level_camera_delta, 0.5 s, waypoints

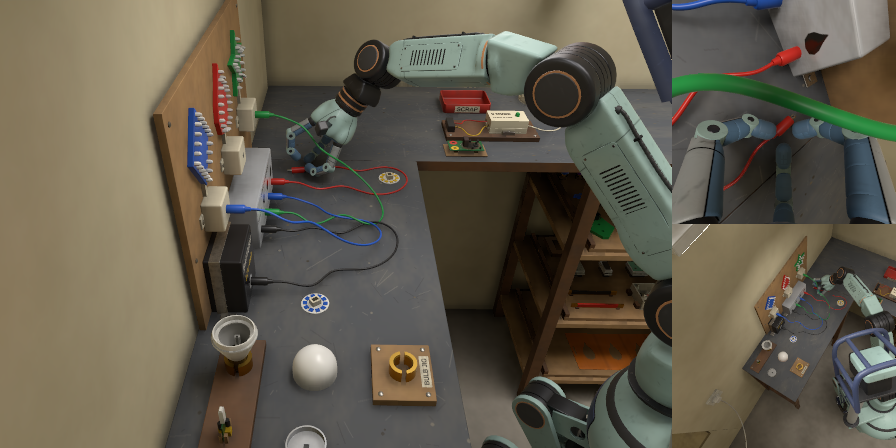R -67 580 969, -59 80 -7, -50 -30 81, 21, tips 0 -18 133, 16 9 133, -16 9 133. Base. Camera 1452, 0 60 80, 100 0 0

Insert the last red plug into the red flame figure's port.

R500515500500500500485t500506500i493496500m508495500 B500500500
